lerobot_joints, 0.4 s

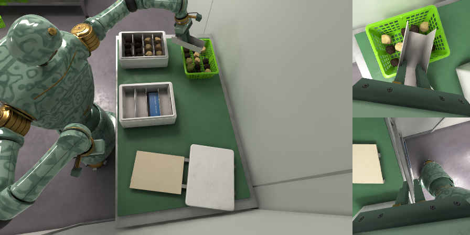R joints 121 51 -82 122 -115 127 88, 426 -205 159, 0 0 -100, -87 -50 -1, 14. L joints 117 81 -82 91 124 -109 43, 530 522 156, 35 -1 -94, -4 -100 -1, 23. Torso joints 205. Base. Camera 720 -266 921, -8 41 -91, 92 38 9
{"right_j1.pos": 121.3, "right_j2.pos": 51.1, "right_j3.pos": -82.2, "right_j4.pos": 121.5, "right_j5.pos": -115.1, "right_j6.pos": 126.9, "right_j7.pos": 88.1, "right_grip.pos": 13, "left_j1.pos": 117.0, "left_j2.pos": 81.0, "left_j3.pos": -82.3, "left_j4.pos": 91.1, "left_j5.pos": 124.1, "left_j6.pos": -108.9, "left_j7.pos": 42.8, "left_grip.pos": 21, "t1.pos": 204.6, "forward.pos": 0.0, "left.pos": 0.0, "turn_left.pos": 0.0}

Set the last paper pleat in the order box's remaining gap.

{"right_j1.pos": 121.3, "right_j2.pos": 51.1, "right_j3.pos": -82.2, "right_j4.pos": 121.6, "right_j5.pos": -115.1, "right_j6.pos": 126.9, "right_j7.pos": 88.1, "right_grip.pos": 13, "left_j1.pos": 116.3, "left_j2.pos": 77.6, "left_j3.pos": -81.4, "left_j4.pos": 106.5, "left_j5.pos": 129.1, "left_j6.pos": -107.3, "left_j7.pos": 44.5, "left_grip.pos": 24, "t1.pos": 204.5, "forward.pos": -0.1, "left.pos": 0.1, "turn_left.pos": 0.0}
